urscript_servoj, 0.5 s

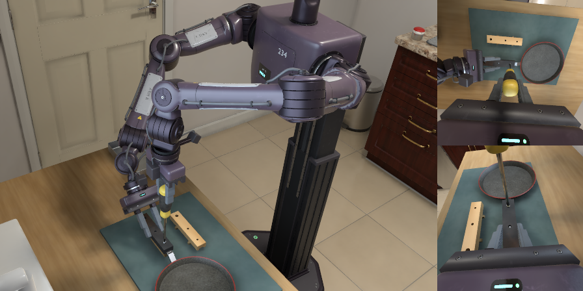R joints 80 7 -128 56 -7 37 -110, 562 94 56, -7 73 -68, 100 9 -1, 30. L joints 111 26 -116 82 -76 21 150, 555 153 242, 0 0 -100, -9 100 0, 29. Torso joints 827. Base. Camera 925 928 1042, -45 -67 -60, -86 51 7
servoj([1.3972, 0.1302, -2.2325, 0.9758, -0.1138, 0.6373, -1.9132]) # right
rq_move(186) # right
servoj([1.9448, 0.4456, -2.0321, 1.4394, -1.3211, 0.3675, 2.6230]) # left
rq_move(189) # left
set_torso([0.827])
set_base([0.000, 0.000, 0.0000])

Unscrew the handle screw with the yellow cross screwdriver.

rq_move(255) # right
servoj([2.0497, 0.4059, -2.1804, 1.4706, -1.2075, 0.4739, 1.9708]) # left
rq_move(254) # left
set_base([0.000, 0.000, 0.0001])
